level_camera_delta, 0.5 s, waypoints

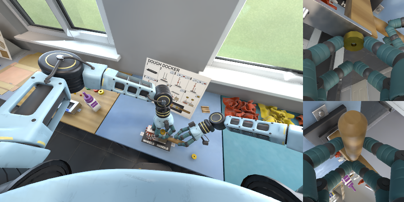R 148 605 156, -79 57 -24, -25 -64 -73, 20, tips 19 -18 130, 19 18 131, -19 4 131, -19 -8 131. L 60 519 160, 9 93 -35, 96 0 27, 21, tips 18 19 131, 19 -19 131, -19 -7 127, -19 7 127. Base. Camera 705, 0 83 56, 100 0 0

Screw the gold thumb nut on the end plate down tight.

R500500500500500500485t500508497i500487495m500487494r500512494 L483500506500644500485t500490497i500514495m500501500r500500500
